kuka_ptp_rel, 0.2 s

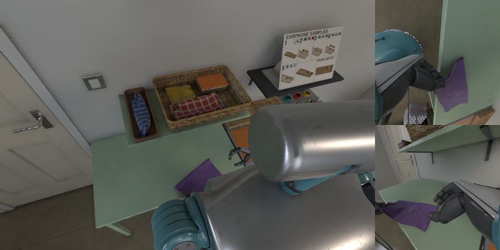R joints 24 52 -83 75 14 35 78, 303 -190 128, -15 76 -63, 92 34 18, 30, tips 15 24 124, 21 70 125, 4 70 125. L joints -30 10 -20 81 64 -8 96, 214 108 38, 74 -65 -15, 3 -19 98, 0, tips 16 -38 126, 22 -52 126, 8 -50 127. Torso joints 484. Base. Camera -12 260 1095, 53 -24 -81, -33 -94 6

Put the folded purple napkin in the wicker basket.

R: PTP_REL {A1 0.62, A2 1.09, A3 -0.32, A4 1.43, A5 -0.03, A6 -0.27, A7 1.10}
R: GRIP(30.7)
L: PTP_REL {A1 -3.63, A2 -6.88, A3 9.27, A4 5.75, A5 -11.81, A6 -9.09, A7 -2.10}
